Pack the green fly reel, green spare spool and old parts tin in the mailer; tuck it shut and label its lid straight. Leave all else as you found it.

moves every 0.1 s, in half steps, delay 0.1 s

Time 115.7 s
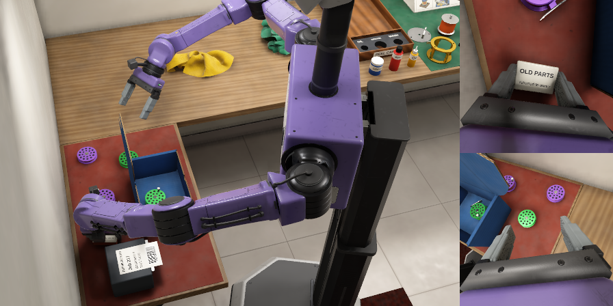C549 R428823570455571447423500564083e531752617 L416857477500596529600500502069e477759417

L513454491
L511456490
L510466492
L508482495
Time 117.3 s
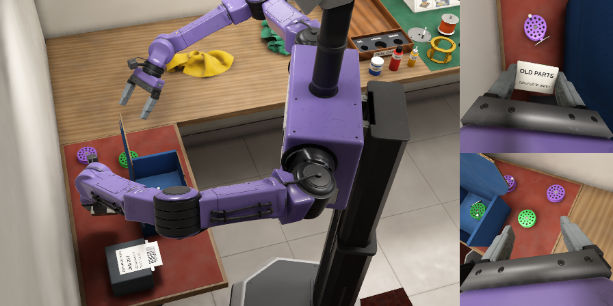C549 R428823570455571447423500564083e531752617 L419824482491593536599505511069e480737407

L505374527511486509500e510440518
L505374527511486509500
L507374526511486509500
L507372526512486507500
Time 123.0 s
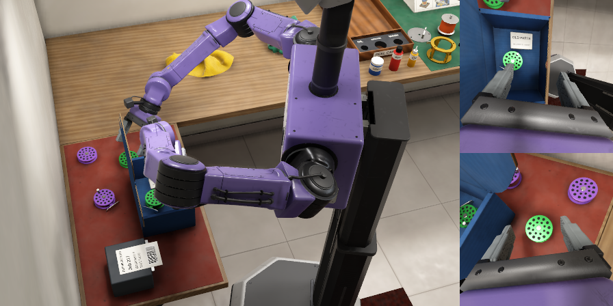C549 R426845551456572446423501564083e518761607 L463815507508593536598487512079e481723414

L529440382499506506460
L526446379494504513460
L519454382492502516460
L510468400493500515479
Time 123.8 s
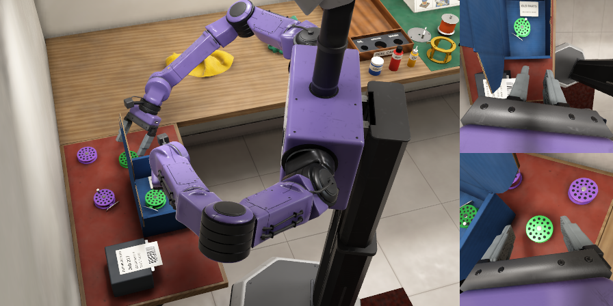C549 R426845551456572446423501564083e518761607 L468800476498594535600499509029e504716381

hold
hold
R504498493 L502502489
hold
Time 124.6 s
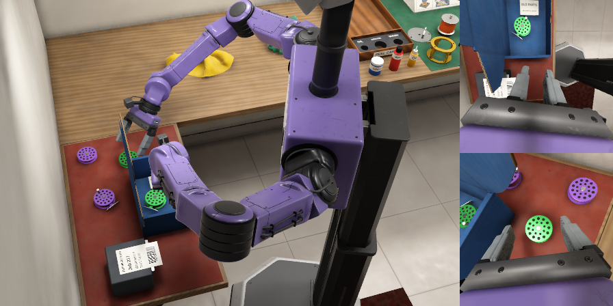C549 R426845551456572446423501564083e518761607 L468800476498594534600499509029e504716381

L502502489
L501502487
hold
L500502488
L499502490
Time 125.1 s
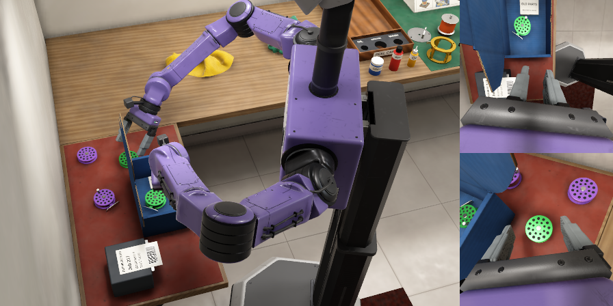C549 R426845551456572446423501564083e518761607 L468800475498594534600499509029e504716381

hold
hold
R503504492
R501512491
R497524486
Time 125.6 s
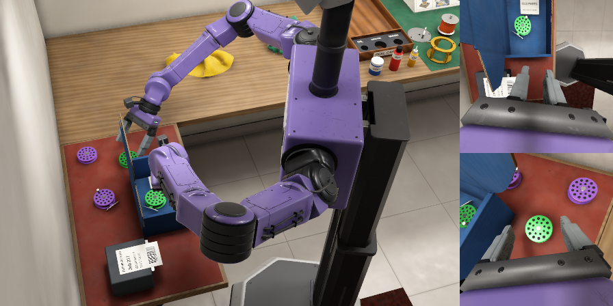C549 R426845551456572446423501564083e518762607 L468801475498594534600499509029e504716381

R494534482
R493540481
R493540481
R495532485502502501500
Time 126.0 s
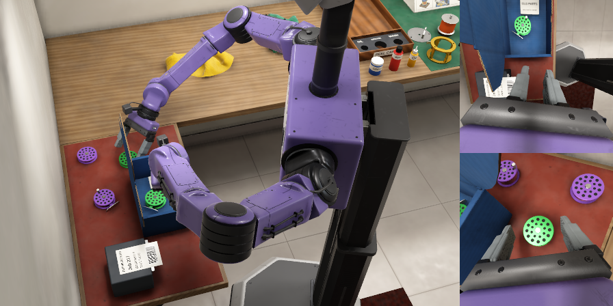C549 R424851549456572446423501564083e516766604 L468801475498594534600499509029e504716381

R499522487
R502510489
hold
hold
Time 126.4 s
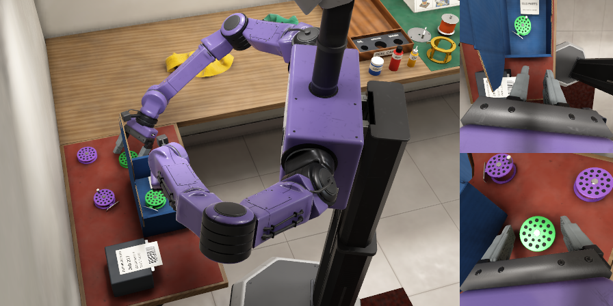C549 R423856547456572446423500564083e514769601 L468801475498594534600499509029e504716381

R505498496502500501466
hold
hold
hold
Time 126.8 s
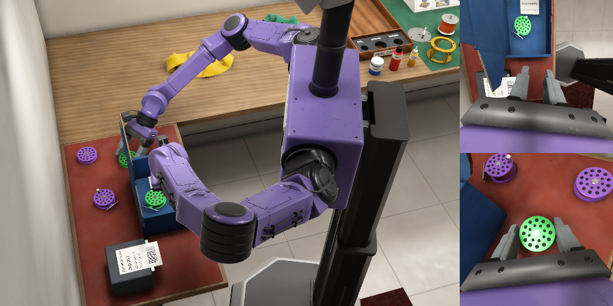C549 R423856547455572446423500564062e514770601 L468801475498594534600499509029e504716381

R505496496
R507488497
R511476502
R513460506
R516452508
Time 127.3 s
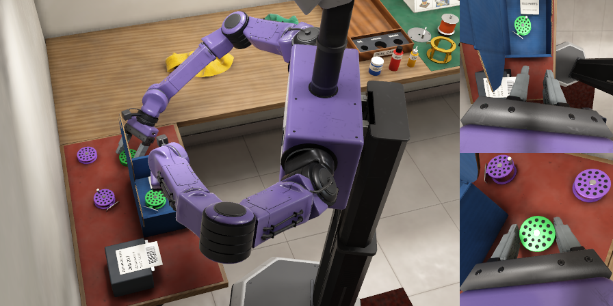C549 R423854548455572447423500564061e515768602 L468801475498594534600499509029e504716381

R515452507
R514462504
R512478500
hold
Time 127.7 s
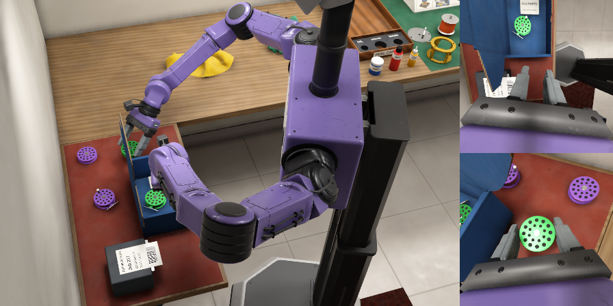C549 R425846550455572447423500564061e517763606 L468801475498594534600499509029e504716381

hold
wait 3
R501496494
hold
hold
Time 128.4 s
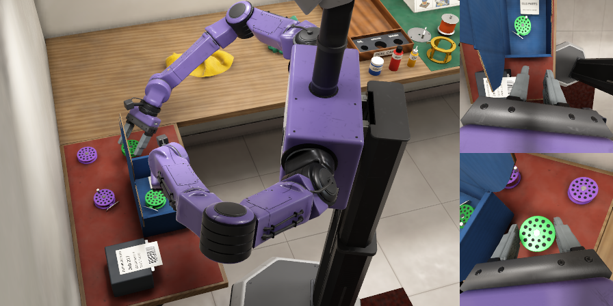C549 R425846551455572447423500564061e518762607 L468801475498594534600499509029e504716381

hold
R513490491503494499500
R522478488504488500500
R536462485506476499500
R546448479507468500500
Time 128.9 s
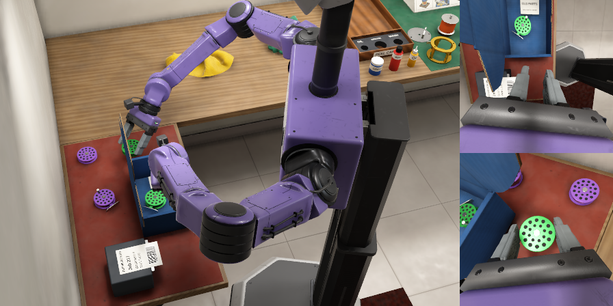C549 R426844550457572446421499562061e518761607 L468801475498594534600499509029e504716381

R554438477508460498500
R559434473509456501500
R561436470508454498500
R562444458507454500500
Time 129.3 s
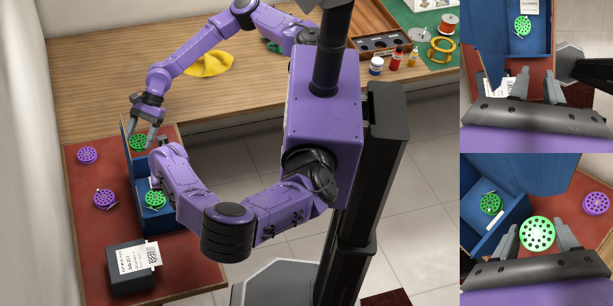C549 R434834547469575441410497543061e521757611 L468801475498594534600499509029e504716381

R557460435504454498500
R555478409501454498500
R551496385498456496500
R547506372496456495500
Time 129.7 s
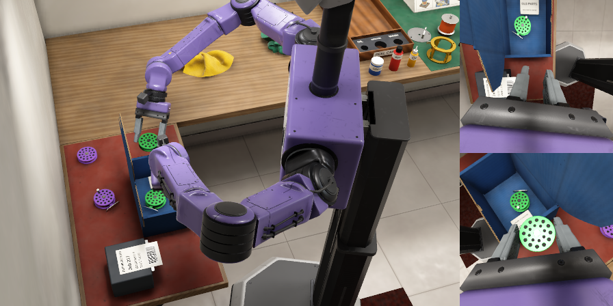C549 R444826537487576437401496516061e520753610 L468801475498594534600499509029e504716381

R546512366493458496500
R546514366493458496500
R546522378495462497500
R542534392497468498500
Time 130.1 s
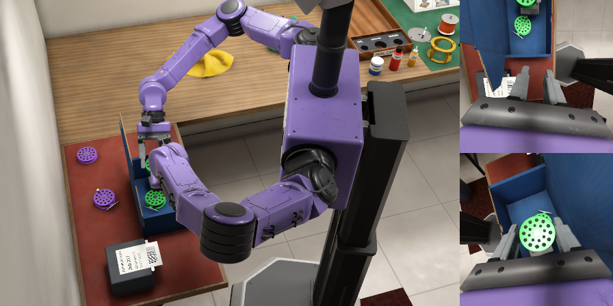C549 R452828514507574433401499489061e509757599 L468801475498594534600499509029e504716381

R536558416497478498500
R534580439498488499500
R528592459
R526594469
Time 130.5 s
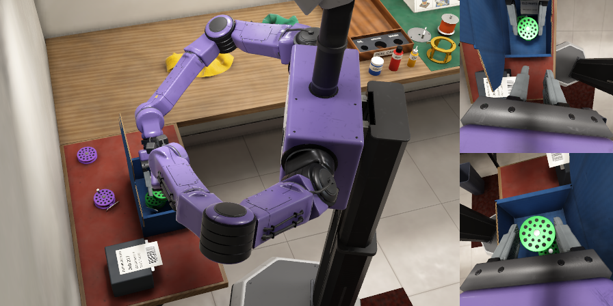C549 R458837498519572434404500473061e502764588 L468801475498594534600499509029e504716381

R521582478
R518566483e507536488
R513542487
R508526491502500501510
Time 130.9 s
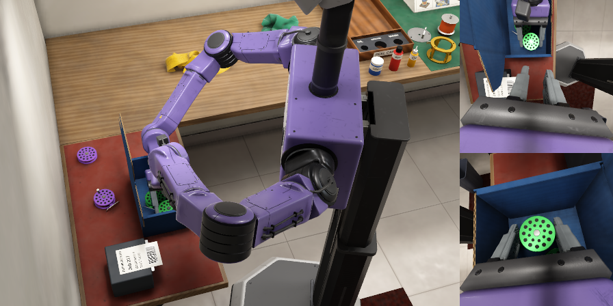C549 R462852493519572434404500472061e502772582 L468801475498594534600499509029e504716381

R506512494
hold
R503502499500500500500
hold
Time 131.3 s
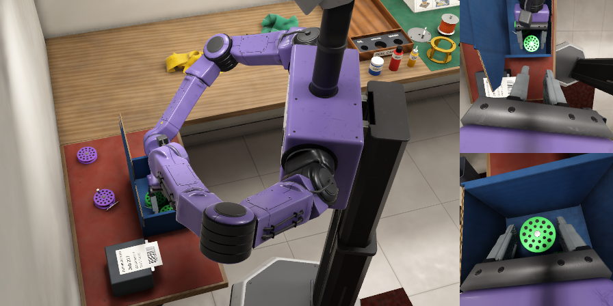C549 R463855492519573434404500472071e501773581 L468801475498594534600499509029e504716381

hold
hold
R497490508
R492476521
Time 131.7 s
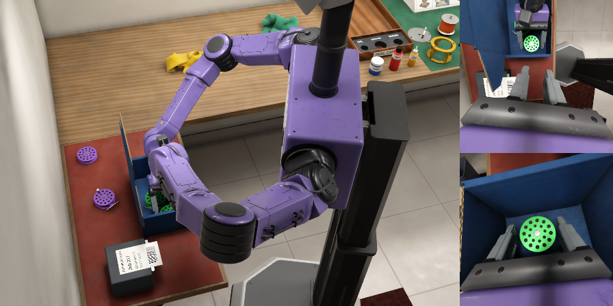C549 R462855493519572434404500472071e501774581 L468801475498594534600499509029e504716381

R482452540
R474432557
R468416570
R468410577500500500460
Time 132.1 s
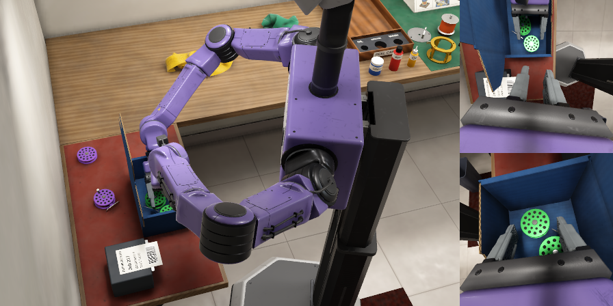C549 R459846501519572434404500472071e502769586 L468801475498594534600499509029e504716381

R476412579503502499460
R487414584504506500460
R504418588509512501486
R517420593512518500500
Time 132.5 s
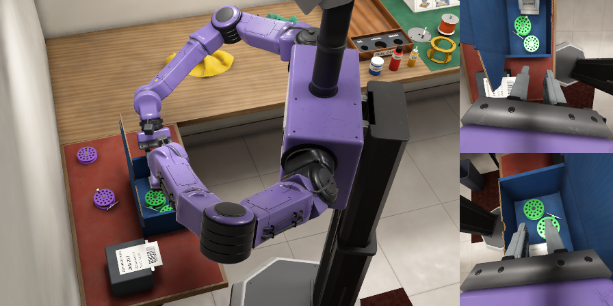C549 R454830516516573434403499475028e507759596 L468801475498594534600499509029e504716381

R525424591514520500500
R527430585513520499500
R524446567510516499500
R518464547507512500500
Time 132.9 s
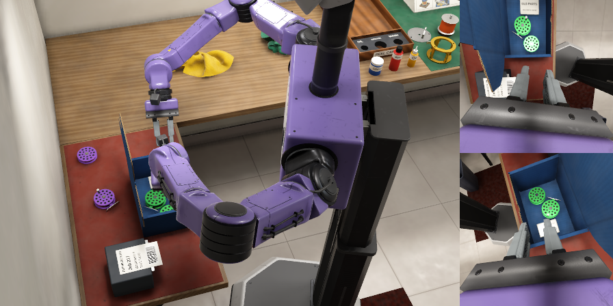C549 R458816533508578438401500487028e519749609 L468801475498594534600499509029e504716381

R511482524506506499500
R505494508
hold
hold
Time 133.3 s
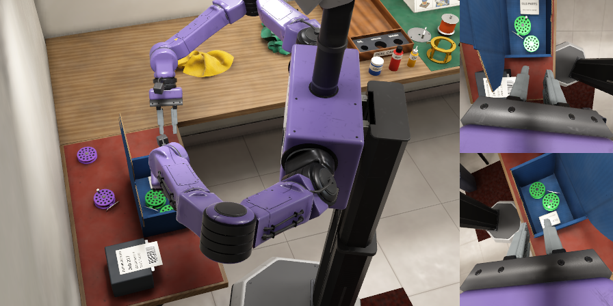C549 R460813538506580440400501491028e525746614 L468801475498594534600499509029e504716381

hold
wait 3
R505502496
hold
hold
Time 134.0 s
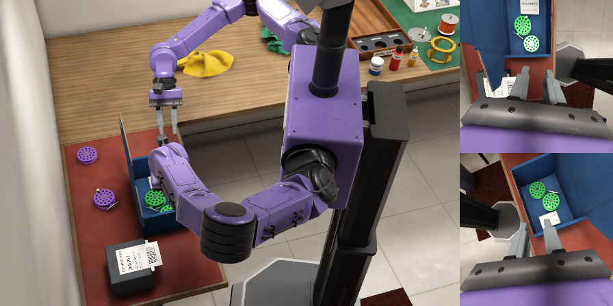C549 R460813538506580440400501491028e524746613 L468801475498594534600499509029e504716381

hold
R502502497 B499500501
B495500511
B488500528
R505500492 B480499546
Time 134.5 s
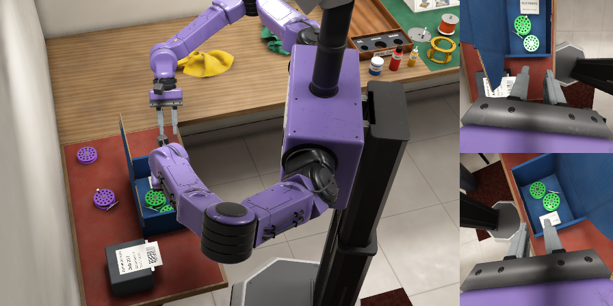C549 R460813537507580440401501490028e524746613 L468801474498594534600499509029e506716380

L507500485 B476499555
B476499554
B481499542
B489500524
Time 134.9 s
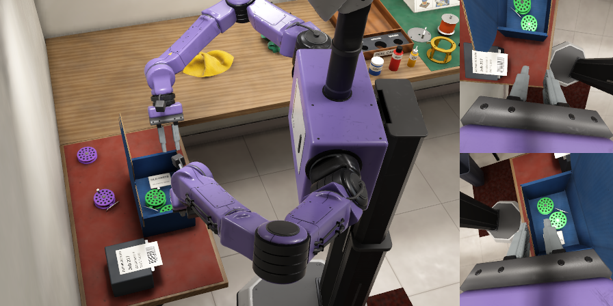C549 R464813519515580442403501476028e516746604 L481801458493594534597499524029e531716371

hold
R493506507 L492504502
L493504503
hold
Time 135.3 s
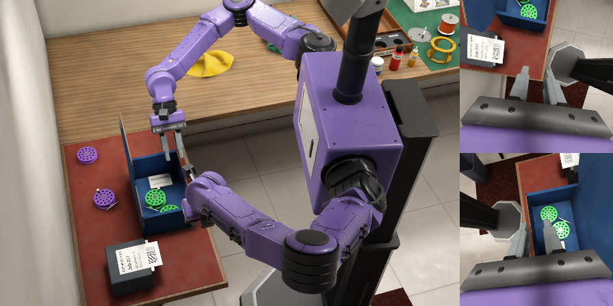C549 R465813514518580442404501472028e514747601 L485801454491594533596499528029e538716370

hold
hold
hold
R503502495
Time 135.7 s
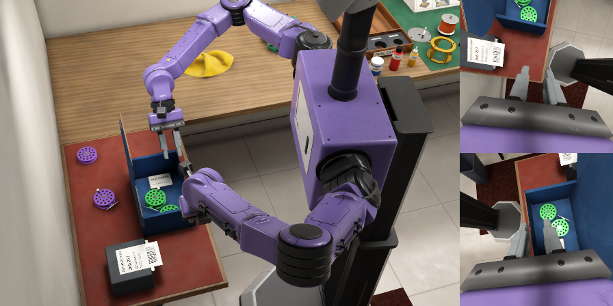C549 R465813515518580442404501472028e514746602 L485801455491594533596499528029e538716369

hold
hold
hold
R508498495 L509500496502500501500
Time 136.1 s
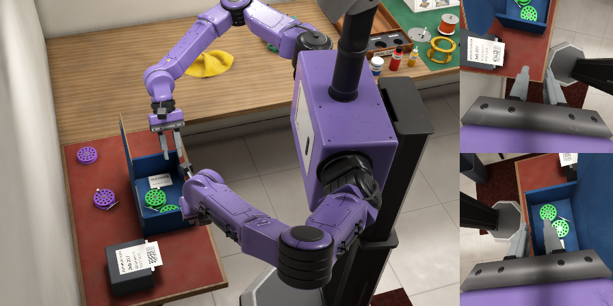C549 R465813515518579442404501472028e514746602 L485801455492594533596499528029e539716369

L508500495
hold
hold
hold
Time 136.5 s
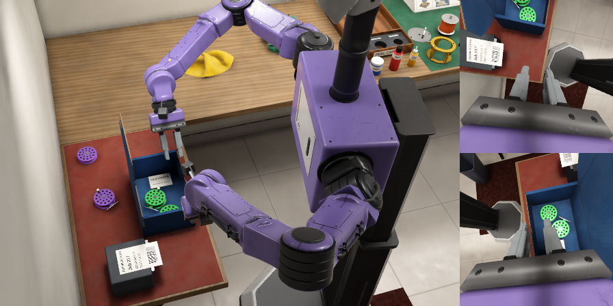C549 R465813514518580442404501472028e514746602 L486800455491594534596499528029e539716369

hold
R502500497500500500500 L501502491
R495496504496504500500 L489502495
R482492514490508496500 L468500501
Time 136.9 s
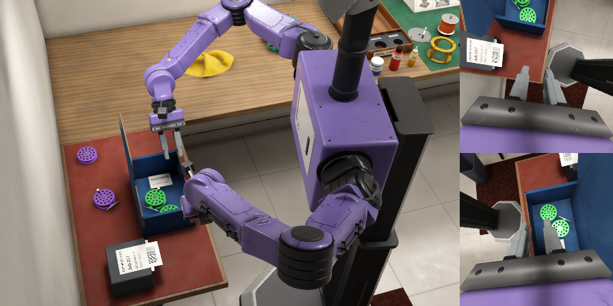C549 R465813515518580442404501472028e514746602 L485800456491594534596499527029e538716369

R464484532484516492500 L439500511
R447476547476520490500 L411500518
R433468557474522489500 L391500524497500501500
R426462562478520491500 L383500526
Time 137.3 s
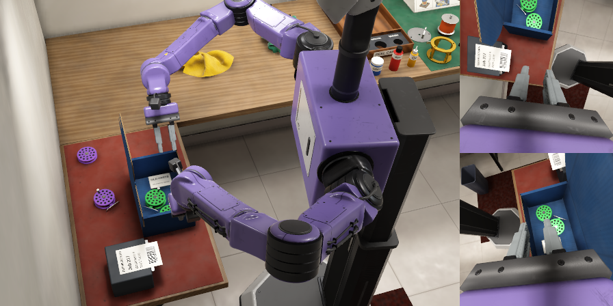C549 R459810520516573434402503479028e516748604 L476800458491594534596499528029e532716374

R421450562492514495500 L385498525
R419442558506508499500 L394498523501498503500
R418442552517498503500 L415498515
R419454546524490508500 L440500510
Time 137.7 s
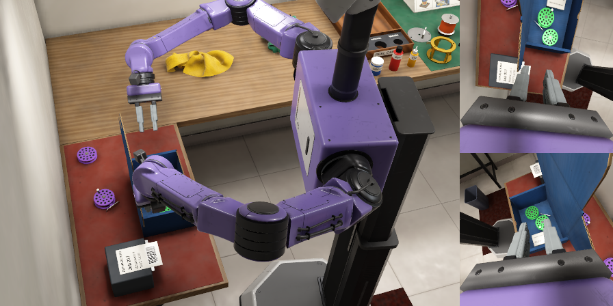C549 R445802532512567427401505489028e516747604 L455800464492594532596499528029e519719385

R425482533524482510500 L468500501
R435506521521476511500
R453522508515476510500
R470524503512480507500
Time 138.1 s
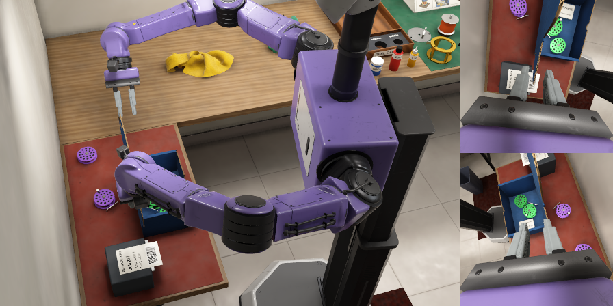C549 R430797540515576437402502480028e506743593 L447800466491594533596500528029e515721390

R489518498 L503502495
hold
hold
hold
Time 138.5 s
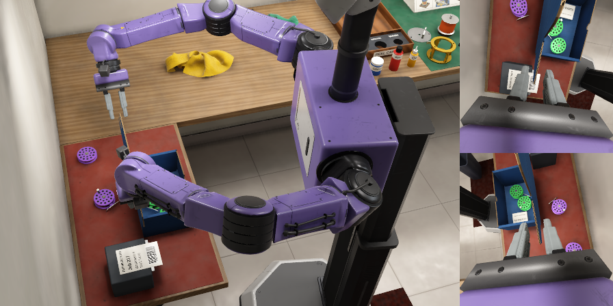C549 R425800540518579442404500472028e501743585 L446800466490594533596500528029e515721390

hold
hold
hold
hold
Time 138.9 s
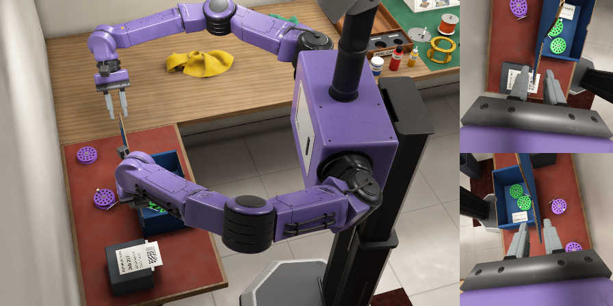C549 R425800540517580442404500472028e501743585 L446800466490594533596500528029e515721390

hold
L504502498
R509502496
hold
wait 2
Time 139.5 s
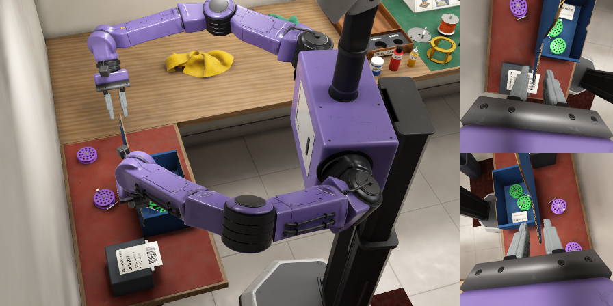C549 R425800540517580442404500472028e501743585 L446800466490594533596500528029e515721390

R511508497 L503508495
R511516497 L503514495
R510528499 L503528495
R508538498502498501500 L503538495
R508544498 L503544495
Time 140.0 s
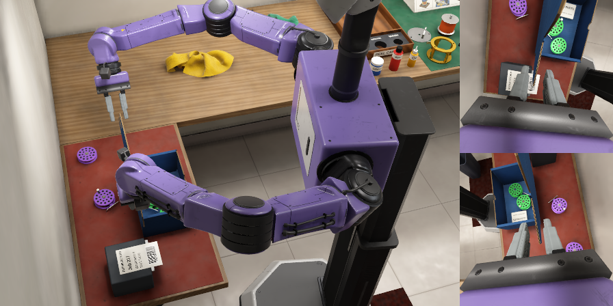C549 R425803541517580442404500472028e500744585 L447803466491594533596500528029e514722390

R508544498 L503544495e468520544
R511538497 L503536495e470514545
R513526499 L503526495
R513514499 L505514496
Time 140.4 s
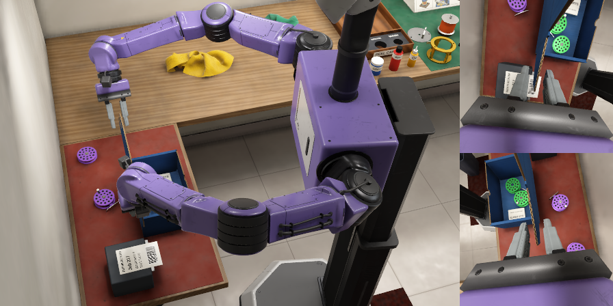C549 R424810541517580442404500471028e500747583 L446810466490594533596500528029e513725391

hold
hold
R509500496500500500472 L503502495499500502472
hold
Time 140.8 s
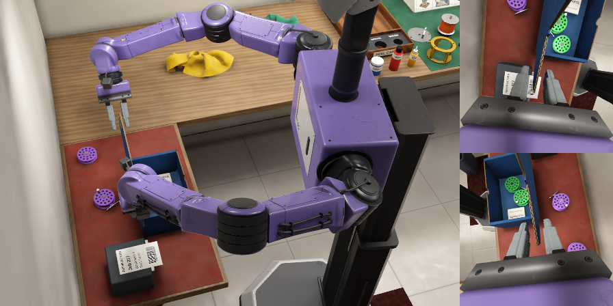C549 R425811541517580442404500471026e500748583 L447811466490594533596500528029e512725391

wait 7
R510500499
hold
hold
hold
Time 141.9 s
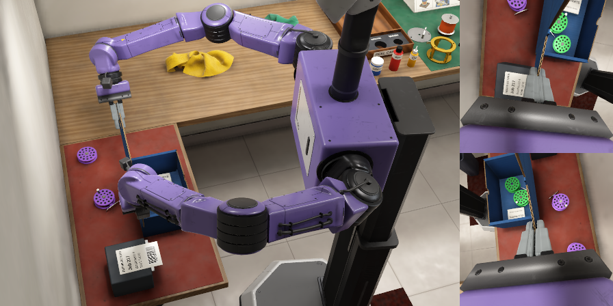C549 R424811541517580442404500471006e499748583 L446811466490594533596500528002e512725392

Le478520528
Le479542515
L503502495500500500500e481560504
Le479574503
Le479578508
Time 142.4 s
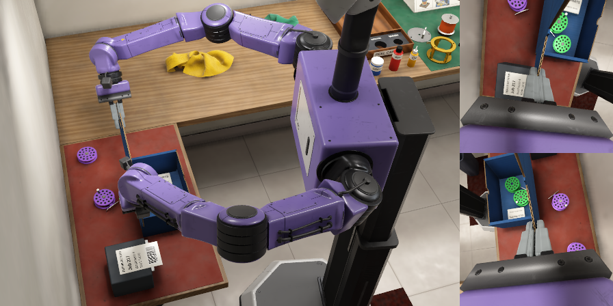C549 R424811541517580442404500471006e499748583 L446811466490594532596501528002e512730389

Le482578510
Re487516475 L505502496e482576517
Re489516476 Le482576522
R513500499502504501500 L505502496502498501500e480558528
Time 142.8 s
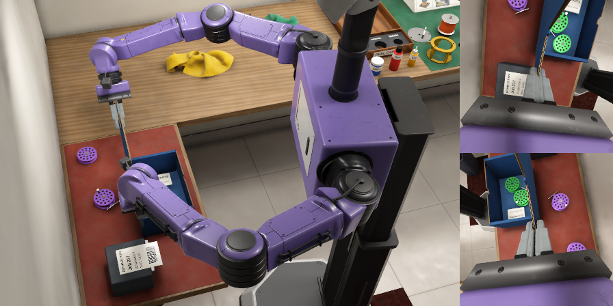C549 R424811541517580442404500471006e499748583 L446811466490594532596501528002e513743384

R515500498502510501500 L507502497503492499500
R517500499502518501500 L512502500503482499500
R521502501501528498500 L515500502502472501500
R523502500501536498500 L518500504500464500500
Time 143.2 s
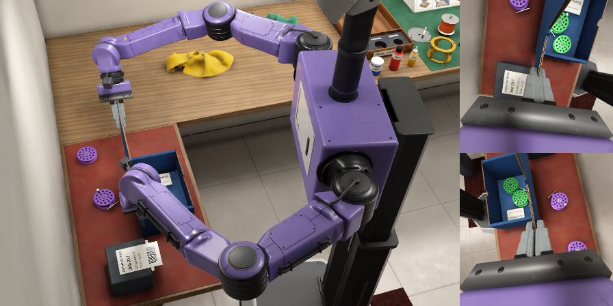C549 R425811541514580442403499476006e501748587 L447811466489594532594500533002e514751383

R526502500500542500500 L520500506500458500500
R527500498500544500500 L521500508503456499500
R528500496500544500500 L521500508502456501500
R527500495500544500500 L520500510501456498500
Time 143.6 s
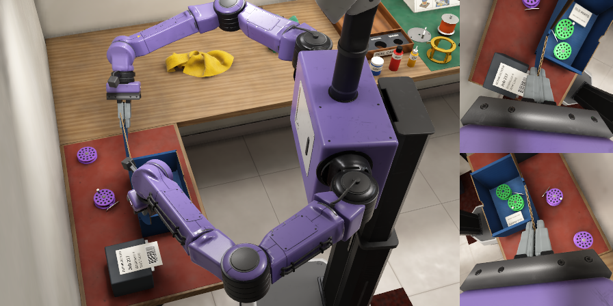C549 R428811542499580440400499500006e510747597 L450811468481594528584501554002e515750381

R526500493500544500500 L517502511501456498500
R524500492500544500500 L516502512501454498500
R525500490500544500500 L517502515500454500500
R526500488498544499500 L517502515500456500500
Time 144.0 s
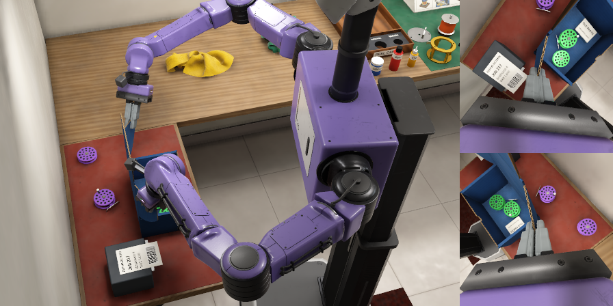C549 R432811541483580443404499527006e518747605 L452811470474594522566501575002e514749382

R526500488498544499500 L515502517500456500500
R526502485498544499500 L514502516502458501500
R526502485499546502500 L514502518501456503500
R525504483499546502500 L514504518501458503500
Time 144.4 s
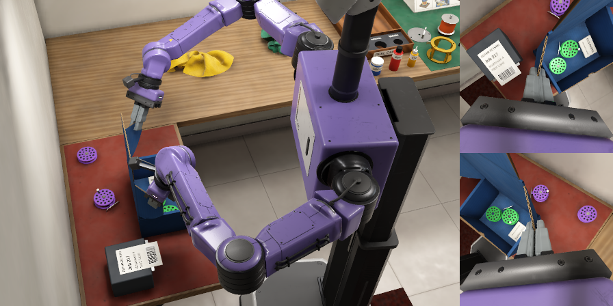C549 R435811540468580449415499552006e524746609 L455811473468594514542501591002e512749386

R528504482498544503500 L513504520500456504500
R528506482496542507500 L513506520500458507500
R528508482495542508500 L513506520500458512500
R528510482494542510500 L515508521499460513500
